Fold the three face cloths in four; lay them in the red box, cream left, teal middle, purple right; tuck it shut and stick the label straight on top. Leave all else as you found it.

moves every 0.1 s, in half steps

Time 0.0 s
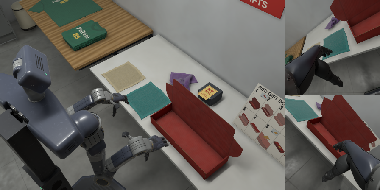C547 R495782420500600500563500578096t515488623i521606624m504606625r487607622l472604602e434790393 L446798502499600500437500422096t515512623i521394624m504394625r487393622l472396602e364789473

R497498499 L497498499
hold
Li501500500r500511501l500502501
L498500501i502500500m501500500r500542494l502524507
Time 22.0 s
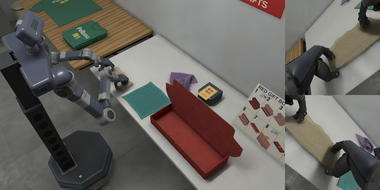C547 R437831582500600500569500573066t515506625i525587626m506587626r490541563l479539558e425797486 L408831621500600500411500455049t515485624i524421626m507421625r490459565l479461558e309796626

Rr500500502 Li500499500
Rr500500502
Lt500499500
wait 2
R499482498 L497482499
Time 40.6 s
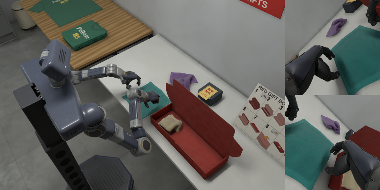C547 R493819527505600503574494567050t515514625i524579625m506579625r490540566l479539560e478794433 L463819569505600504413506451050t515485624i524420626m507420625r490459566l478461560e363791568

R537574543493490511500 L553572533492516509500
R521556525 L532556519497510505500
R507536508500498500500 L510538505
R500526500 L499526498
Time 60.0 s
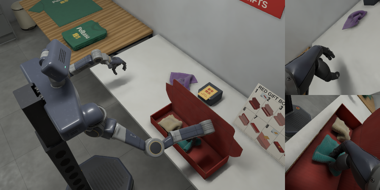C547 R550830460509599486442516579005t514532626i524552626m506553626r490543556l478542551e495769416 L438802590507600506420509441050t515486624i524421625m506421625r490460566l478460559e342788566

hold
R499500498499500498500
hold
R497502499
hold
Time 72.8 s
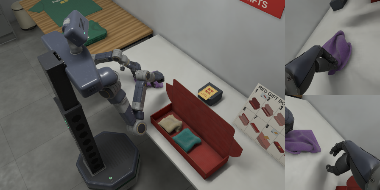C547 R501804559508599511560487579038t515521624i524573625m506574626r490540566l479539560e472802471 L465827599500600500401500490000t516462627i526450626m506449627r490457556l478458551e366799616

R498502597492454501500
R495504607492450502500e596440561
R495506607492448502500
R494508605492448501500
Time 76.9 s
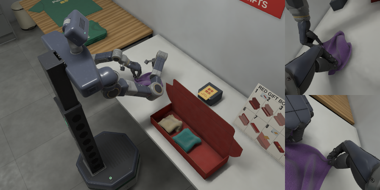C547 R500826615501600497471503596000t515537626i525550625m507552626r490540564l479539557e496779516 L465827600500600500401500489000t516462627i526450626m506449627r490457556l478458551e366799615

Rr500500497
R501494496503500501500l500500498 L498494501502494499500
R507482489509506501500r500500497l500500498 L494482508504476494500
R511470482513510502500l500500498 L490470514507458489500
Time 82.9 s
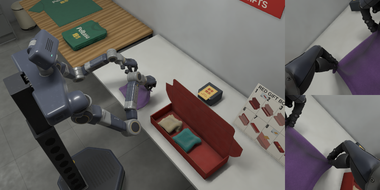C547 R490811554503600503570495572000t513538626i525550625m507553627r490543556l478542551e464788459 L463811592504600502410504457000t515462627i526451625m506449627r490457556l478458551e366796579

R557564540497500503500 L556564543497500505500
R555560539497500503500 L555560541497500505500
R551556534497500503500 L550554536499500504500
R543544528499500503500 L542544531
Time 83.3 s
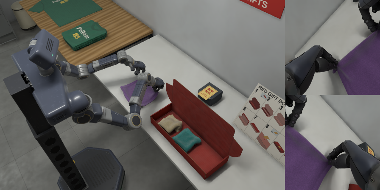C547 R502824563500600500570500572000t513538626i525549625m507553627r490543556l478542551e465785467 L474824600499600500410499457000t515462627i526451625m506449627r490457556l478458551e374791580

R530532520 L528532522
R510526505e502496508 L509526508
R496522495 L495520497
R494512494 L492512496
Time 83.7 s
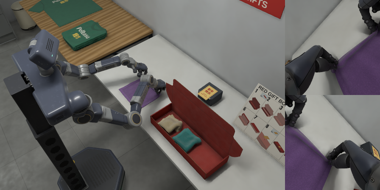C547 R504830564500600500570500572000t513538626i525549625m507553627r490543556l478542551e465785469 L476830602500600500410500457000t515462627i526451625m506449627r490457556l478458551e376791580

hold
hold
hold
Rt503515495i498496499m499495497r500500501l501499501 Lt501482494i497503498m500506496r500501501l500500501
Rt502497498i501511501m499510499r500499502l500499501 Lt500502499i500490502m501490499r500503503l500500503
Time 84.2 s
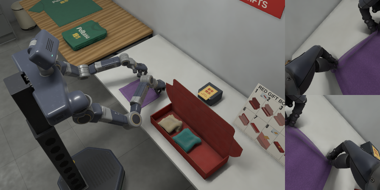C547 R504831564500600500570500572000t513538626i525550626m507553626r490542557l478542552e464785469 L476831602500600500410500457000t515461626i525451625m507448627r490457556l478458551e375792579

Rt502482499i500523501m499521500r500498505l501497505 Lt500519499i500477502m500477500r500502505l501503508
Rt502478499i499527499m499525499r500498508l501498506 Lt499524499i501469501m499473500r500502509
Rt500478499i498518499 Lt500522498i499477499m499480499
Rt500489499i499511499l500500504 Lt500512498i498486498
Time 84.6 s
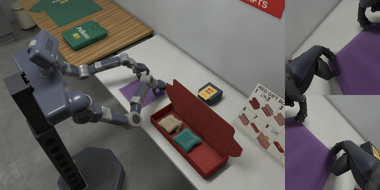C547 R504830564500600500570500572046t515517624i524576625m506578625r490540564l479539558e464785469 L476830602500600500410500457045t515483625i525424626m506421626r490460565l479461559e375792579

Rr500500502l500500502 Lt500505499i499495499m500498499l500500501
hold
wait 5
R499498498
R499480498 L499480498
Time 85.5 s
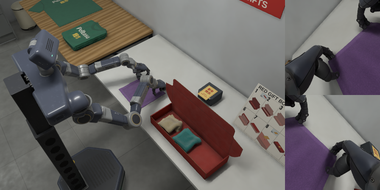C547 R504830564500600500570500572050t515514624i524580625m506580625r490540566l479539559e464785469 L476830602500600500410500457051t515486624i524420626m506420626r490460566l478461560e375792579

R499456498 L499456498
R497440497 L495440497e506480519
R491434492 L490434495
R470434474503500497500 L468434481501500496500
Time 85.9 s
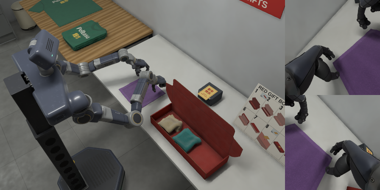C547 R503819563500600500570500572050t515514624i524580625m506580625r490540566l479539559e467782468 L475819602500600501410500457051t515486624i524420625m506420626r490460566l478461560e376789582

R444442451504500494500 L437440462502500493500
R426454436506500494500e485532442 L416452450504500492500
R420464429508500493500e476538440 L408464444505500490500
R419474428506500494500e466544442 L406474445505500490500
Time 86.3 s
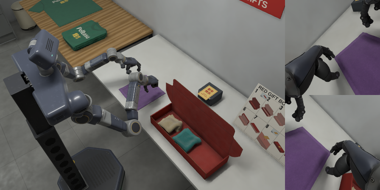C547 R489808551506600506570492571050t515514624i524580625m506580625r490540566l479539559e463789456 L459808592507600504410508457051t515486624i524420625m506420626r490460566l478461560e363797578

R417480428506500494500e455544445 L406480445504500492500
R417484428506500492500e445546447 L406486445504500492500
R417488428506500492500e435546450 L406488445504500492500
R441492448505500496500e451532466 L434490459504500494500
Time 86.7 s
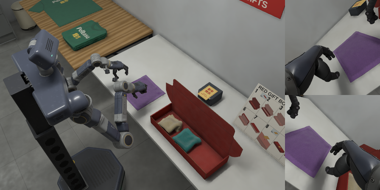C547 R472804535512599512569483571050t515514624i524580625m506580625r490540566l479539559e451800444 L439804580515599507411516457051t515486624i524420625m506420626r490460566l478461560e349808561

R474496479 L473496482
L497502497
hold
hold
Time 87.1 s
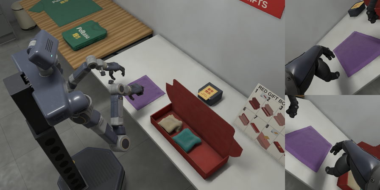C547 R469804533512599512569483570050t515514624i524580625m506580625r490540566l479539559e448801442 L436804578515598508411517457051t515486624i524420625m506420626r490460566l478461560e347809557

hold
hold
R497498497 L496498495
R497498497
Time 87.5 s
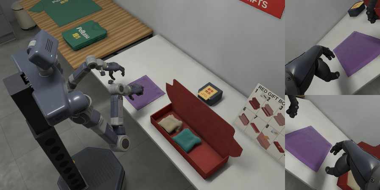C547 R468803533512599512569483571050t515514624i524580625m506580625r490540566l479539559e448801442 L435803578515598508411517457051t515486624i524420625m506420626r490460566l478461560e347810557

hold
L499498498
hold
R504506505 L505506503498500501500
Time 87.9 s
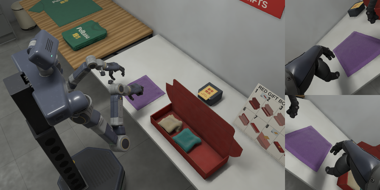C547 R468804533512599512569483571050t515514624i524580625m506580625r490540566l479539559e448801442 L436804578515599508411517457051t515486624i524420625m506420626r490460566l478461560e347809557

R528532529495500504500 L535532518496500506500
R552558550490500509500 L566558535495500510500
R566568560489500510500 L578568544494500513500
R566570560490500509500e538472540 L577570542494502513500e545468561
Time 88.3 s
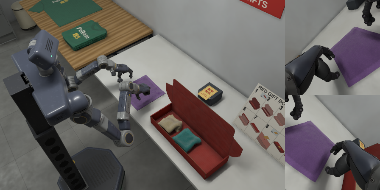C547 R480816544505600505569493572050t515514624i524580625m506580625r490540566l479539559e454798448 L450816585507600503410507457051t515486624i524420625m506420626r490460566l478461560e353806566

R559572557492500509500e535472541 L573572537494500513500
R549570547492500509500 L563570532495500510500
R530556528 L538556519497500505500
R512540511 L513542506
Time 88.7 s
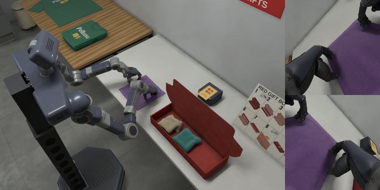C547 R489831552500600500570500572050t515514624i524580625m506580625r490540566l479539559e459793456 L461831591499600500410499457051t515486624i524420625m506420626r490460566l478461560e362800574

R500530500 L500530500
R497522497 L497520499
R499512498 L497512499
hold
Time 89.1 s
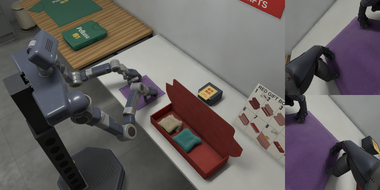C547 R489834552501600501569499572051t515514624i524580625m506580625r490540566l479539559e457795456 L461834591500600500410501457051t515486624i524420625m506420625r490460566l478461560e361801572

hold
R499504498t500506500i500495500m500496500 L500504500t500494500i500505500m500505500
hold
Ri500495500m500496500 Li500505500m500505500
Rt500504500i500495500m500496500 Lt500495500i500506500m500505500
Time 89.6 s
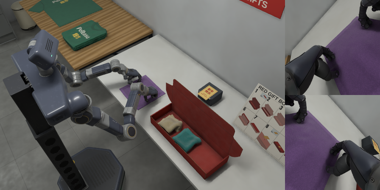C547 R489834552501600501570499572043t515518624i524576625m506576625r490540566l479539559e457795456 L461834591500600500410501457042t515482624i524424626m506425625r490460566l478461560e361801572

Rt500504500i500495500m500496500 Lm500505500
Ri500495500m500496500 Lt500496500i500506500m500505500
Rt500504500i499495500m500496500 Lt500496500i500506500m500505500
Rt500504500i499495500m500496501 Lt500496500i500506500m500504500
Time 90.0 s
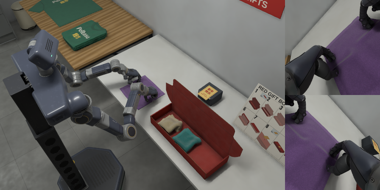C547 R489834552501600501570499572035t515521624i524571625m506571625r490540566l479539559e457795456 L461834591500600500410500457033t515478624i524431626m506430625r490460566l478461560e361801572

Ri500495500m500496501 Lt500496500i500506500m500504500
Rt500504500i500495500m500496500 Lt500495500i500506500m500504500
Rt500504500i500494500m500495500 Lt500495500i500506500m500504501
Rt500504500i500494500m500495500 Lt500495500i499507500m500504501
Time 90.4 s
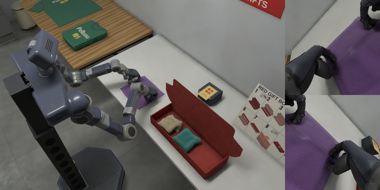C547 R489834552501600501570499572027t515524624i524566626m506566625r490540566l479539559e457795456 L461834591500600500410500457023t515474625i524437626m506435625r490460566l478461560e361801572

Rt500504500i500494500m500495500 Lt500495500i499507499m500505500
Rt500505500i500494500m500495500 Lt500495500i499507500m500505500
Rt500505500i500493500m500495500 Lt500494500i500507500m500505500
R499502498t500505500i500493499m500495500 L497500499t500494500i500506500m500505500
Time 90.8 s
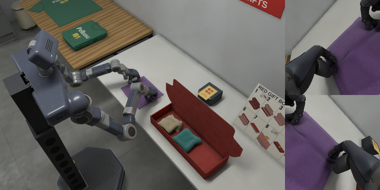C547 R489833552501600501569499572017t515528625i524559626m506561625r490540566l479539559e457795456 L461834591500600500410501457012t515469625i524444626m506441625r490460566l478461560e361801572

R499486498t500506500i499493499m500495500 L497486499t500494500i500508499m500505500
R499466498t500506500i499493499m500495500 L497466499t500493500i500508498m500505500
R497442499502500499500t500506500m500495500 L497440499501500497500t500493499m500505500
R497424499503500497500t500506500i500495500m500495500e525476505 L497422499503500495500t500495499m500506499
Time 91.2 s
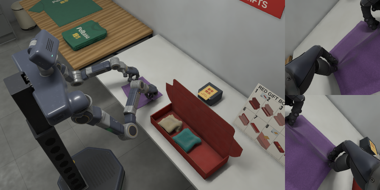C547 R489827552501600501570499572004t515534625i524552625m506555625r490540566l479539559e459793456 L461827591501600500410501456004t515467626i525449626m506445626r490460566l478461560e362800574

R503414501503500495500t500506500i500495499m500495500e530468509 L503412501503500495500t500496499i498504499m500507499
R508410506503500497500t500507500m500494500e530466515 L508410504503500495500m500508499
R519410513505500496500t500509499m500494499e533460523 L517410513503500495500t501488497i497506498m500504497l501500499
R525416519505500496500t500509498m500496498 L525418519503500495500t501481495i497508497m499506496r500500497l501500498
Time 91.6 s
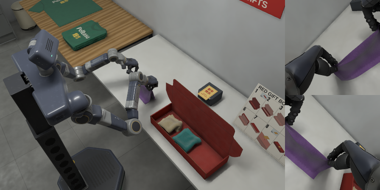C547 R492807554504600504570494572001t515535626i525550626m506551627r490540566l479539559e466786459 L463807593505600502410506456004t515469626i524451625m507449627r490460566l479461560e368794581

R517448513t501516495i497493498m499493496r500500498l500500498 L517448513t502476492i497510496m499508494l501500497
Rt502521492i496490496m499490494r500500497l501500497 L505482503t502478493r500500497
Lr500500497l501500497
R499498496r500500497l501501497 Lr500500497
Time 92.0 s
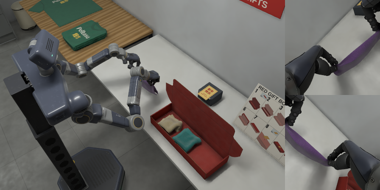C547 R494801556504600505570493572000t515535626i524549625m507550626r490540563l479539557e468782462 L466801595506600503410507456003t515466626i526451625m507447627r490460562l479461556e371790583

Rr500500497 Ll501500498
Rl500500498 Lr500500497l500500498
R502500499r500501497l500500498 L498500501l500500498
R502502499l500501498 L499502503r500499497l500499498
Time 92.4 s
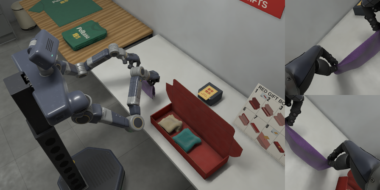C547 R494801556504600505570493571000t515535626i524548625m507550626r490540560l479540554e468782462 L466801595506600503410507456003t515466626i526451625m507447627r490460559l479461554e371790583

Rr500501497l500501498
R499500498l500501498 Ll500499499
Rr500501498 Lr499499499l500499499
R499498498l500501499
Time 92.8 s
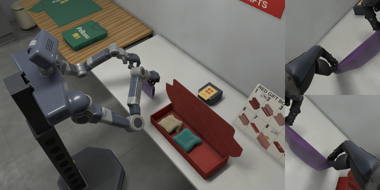C547 R495801556505600505570493572000t515535626i524548625m507550626r490541557l478541552e468782462 L466801595506600503410507456003t515466626i526451625m507447627r490459557l479460552e371790583

Rr500501499l500501499 Lr500499499l500499499
R497502499r500501499 L497502499r500498499l500499499
R489530493498500501500 L491530492e486510496
R480560485496500501500r499501499 L480560485499500503500e471526482
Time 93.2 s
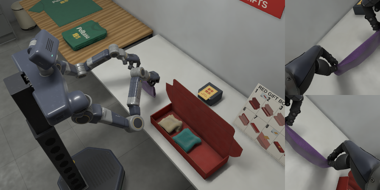C547 R494804555504600504570494572000t515535626i524548625m507550626r490542556l478542551e467784461 L466804594506600503410507456003t515466626i526451625m507447627r490457556l478458551e369791583

R467568475 L467568477497500505500
R456562468499500503500 L458562468
R452558463496500506500 L450556464499500504500
R450554462493500504500e467532469 L448554464497500505500
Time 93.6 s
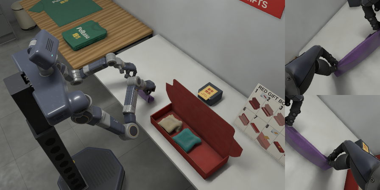C547 R485818549502600502570497572000t515535626i524548625m507550626r489543556l478542551e459793454 L457818588503600502410503456003t515466626i526451625m507447626r490457556l478458551e360800574

R451548466e467530469 L451550466497500505500
R455542466499500503500 L455544466
R458538468 L458536469499500503500
R461534471498498501500 L462530473
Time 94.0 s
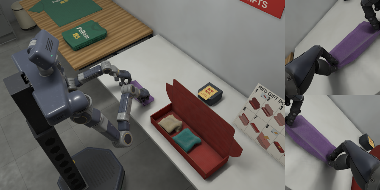C547 R475828542500600501570499572000t515535626i524548625m507550626r489543556l478542551e450801447 L447828581500600500410500456003t515467626i526451625m507447626r490457556l478458551e351808562

R475520483 L475520481
L489506493
R499500498
hold
